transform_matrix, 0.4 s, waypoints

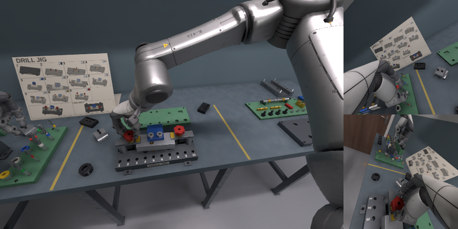R 453 86 119, -1 0 -100, 55 84 0, 28, tips 15 26 134, 26 71 135, 7 69 135, -11 47 60. L 462 380 192, 0 0 -100, -97 -23 0, 6, tips 16 -34 134, 17 -67 135, 7 -47 80, -11 -43 71. Base. Head -9 41. Camera 138 -12 466, 74 -12 -66, -16 -99 0
right matrix: -0.836 0.549 -0.006 0.453 0.549 0.836 0.002 0.086 0.006 -0.001 -1.000 0.119; gripper: 0.028; thumb: 0.015 0.026 0.134; index: 0.026 0.071 0.135; middle: 0.007 0.069 0.135; ring: -0.011 0.047 0.060
left matrix: 0.228 -0.974 0.003 0.462 -0.974 -0.228 0.000 0.380 0.001 -0.002 -1.000 0.192; gripper: 0.006; thumb: 0.016 -0.034 0.134; index: 0.017 -0.067 0.135; middle: 0.007 -0.047 0.080; ring: -0.011 -0.043 0.071
base: 0.000 0.000 0.000
head: -0.157 0.716

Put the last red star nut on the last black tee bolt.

right matrix: -0.256 0.967 -0.002 0.452 0.967 0.256 -0.004 0.087 -0.003 -0.003 -1.000 0.119; gripper: 0.014; thumb: 0.015 0.042 0.130; index: 0.025 0.063 0.134; middle: 0.007 0.063 0.133
left matrix: 0.228 -0.974 0.003 0.462 -0.974 -0.228 -0.001 0.380 0.001 -0.003 -1.000 0.192; index: 0.016 -0.067 0.135
head: -0.154 0.715
